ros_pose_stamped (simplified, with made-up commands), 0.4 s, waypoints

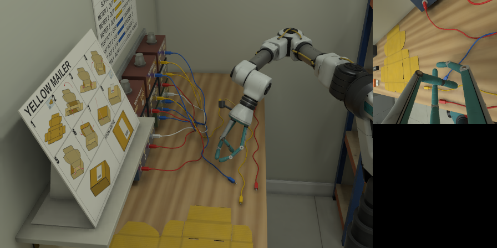R 488 -264 93, 57 23 -79, -73 -30 -61, 37, tips 0 53 154, 10 6 200, -10 6 199. Base. Camera 891 945 1038, -20 -82 -53, -97 25 -3
pose: {position: {x: 0.4882, y: -0.2642, z: 0.0933}, orientation: {x: -0.785, y: 0.528, z: -0.184, w: 0.268}}
gripper: {position: 0.0374}
thumb: {thumb_x: 0.0000, thumb_y: 0.0530, thumb_z: 0.1543}
index: {index_x: 0.0097, index_y: 0.0056, index_z: 0.1995}
middle: {middle_x: -0.0095, middle_y: 0.0058, middle_z: 0.1993}
base: {forward: 0.0000, left: 0.0000, turn_left: 0.000}

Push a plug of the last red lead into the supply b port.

pose: {position: {x: 0.3977, y: -0.2590, z: 0.0824}, orientation: {x: -0.893, y: 0.312, z: -0.107, w: 0.307}}
gripper: {position: 0.0376}
thumb: {thumb_x: 0.0000, thumb_y: 0.0534, thumb_z: 0.1547}
index: {index_x: 0.0103, index_y: 0.0061, index_z: 0.1994}
middle: {middle_x: -0.0093, middle_y: 0.0060, middle_z: 0.1992}
